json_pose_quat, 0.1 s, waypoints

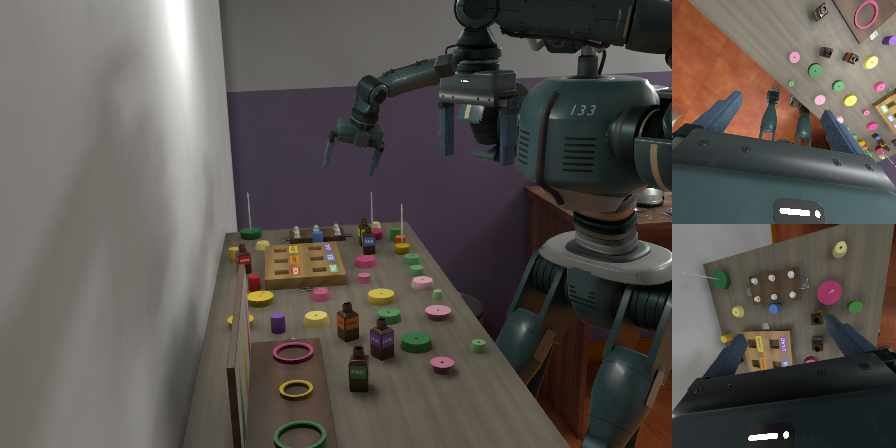R 200 -566 209, 11 -35 -93, -89 37 -25, 110. L 464 123 365, 0 0 -100, 0 -100 0, 110. Base. Camera 1229 851 554, -55 -79 -27, -82 58 -4
{"right": {"position": [0.200, -0.566, 0.209], "rotation": [0.050, 0.529, -0.828, 0.182], "gripper": 0.110}, "left": {"position": [0.464, 0.123, 0.365], "rotation": [0.000, 1.000, 0.000, 0.000], "gripper": 0.110}, "base": [0.000, 0.000, 0.000]}

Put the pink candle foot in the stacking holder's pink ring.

{"right": {"position": [0.166, -0.575, 0.205], "rotation": [0.116, 0.513, -0.836, 0.158]}, "base": [-0.001, 0.000, 0.000]}
